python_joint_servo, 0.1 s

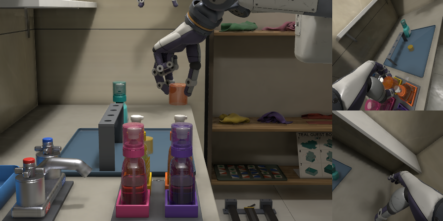R joints 83 51 -50 106 -114 100 -137, 568 -258 394, 0 0 -100, 100 0 0, 96, tips 15 -12 123, 21 106 124, 4 106 125, -13 107 122, -28 104 102. L joints 109 108 -106 118 98 -59 -21, 394 455 220, 2 0 -100, -89 46 -2, 29, tips 15 -24 124, 25 -67 125, 5 -67 125, -10 -42 56, -22 -42 51. Torso joints 719. Base. Camera 244 1483 377, 16 -97 -19, -99 -17 0
right.servo_j([1.457, 0.883, -0.877, 1.842, -1.996, 1.740, -2.384])
right.gripper.move(0.096)
right.move_thumb(0.015, -0.012, 0.123)
right.move_index(0.021, 0.106, 0.124)
right.move_middle(0.004, 0.106, 0.125)
right.move_ring(-0.013, 0.107, 0.122)
right.move_little(-0.028, 0.104, 0.102)
left.servo_j([1.909, 1.888, -1.842, 2.053, 1.717, -1.034, -0.359])
left.gripper.move(0.029)
left.move_thumb(0.015, -0.024, 0.124)
left.move_index(0.025, -0.067, 0.125)
left.move_middle(0.005, -0.067, 0.125)
left.move_ring(-0.010, -0.042, 0.056)
left.move_little(-0.022, -0.042, 0.051)
torso.move(0.719)
base.move(0.000, 0.000, 0.000)

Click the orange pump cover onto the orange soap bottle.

left.servo_j([1.893, 1.900, -1.859, 2.041, 1.719, -1.015, -0.390])
left.gripper.move(0.014)
left.move_thumb(0.019, -0.058, 0.111)
left.move_index(0.022, -0.048, 0.119)
left.move_middle(0.005, -0.051, 0.118)
left.move_ring(-0.010, -0.043, 0.056)
